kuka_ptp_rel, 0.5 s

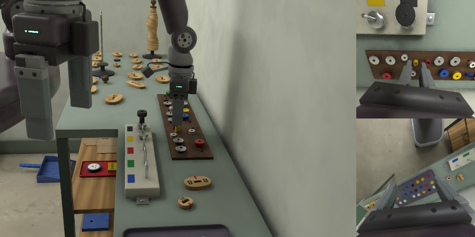R joints 5 -3 15 116 0 52 -5, 353 -215 264, 0 0 -100, 0 100 0, 94. L joints 20 34 21 105 1 20 -11, 403 309 50, 0 -1 -100, -17 99 -1, 23. Torso joints 679. Base. Camera 572 -602 442, -17 91 -39, 98 20 5

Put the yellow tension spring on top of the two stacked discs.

R: PTP_REL {A1 -0.05, A2 0.04, A3 -0.01, A4 -0.05, A5 -0.02, A6 0.03, A7 0.06}
L: PTP_REL {A1 0.08, A2 1.20, A3 0.32, A4 -0.77, A5 -0.03, A6 -0.73, A7 -0.05}
